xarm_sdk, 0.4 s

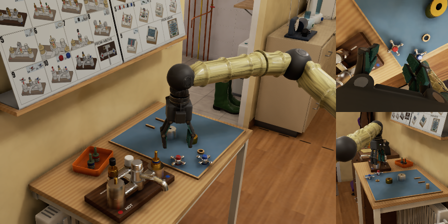R 779 -266 109, 1 1 -100, -94 -33 -1, 72. Base. Camera 577 797 781, 19 -87 -46, -97 -23 3
arm.set_servo_cartesian([779.0, -266.4, 109.0, -179.4, 0.3, -70.5])
arm.set_gripper_position(550)
base.move(0.0, 0.0, 0.0)

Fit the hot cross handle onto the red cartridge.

arm.set_servo_cartesian([774.2, -276.2, 75.8, -179.7, 0.1, -70.5])
base.move(-0.1, 0.0, 0.0)
